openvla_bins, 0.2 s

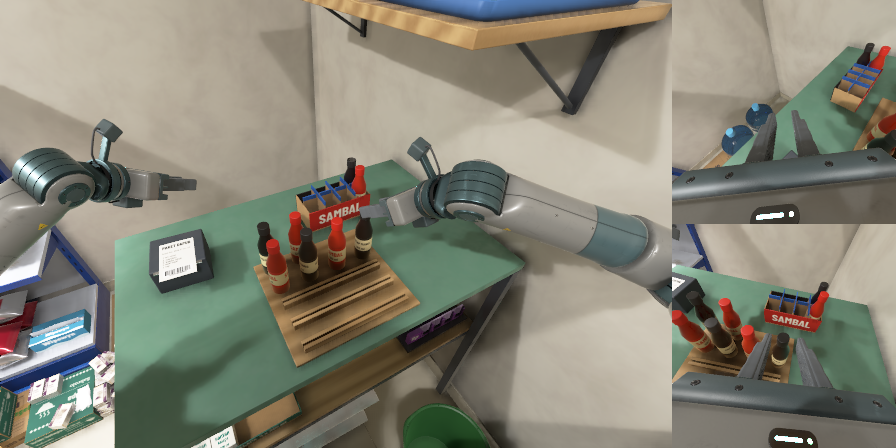R 85 -34 663, -42 5 91, 84 -36 41, 44. L -341 -91 691, 22 -11 97, 96 17 -20, 27. Base. Head -5 42. Camera 1462, 0 -74 -67

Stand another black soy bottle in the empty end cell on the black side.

124 131 137 129 128 128 88 128 128 128 128 128 128 54 128 128 128 128 128
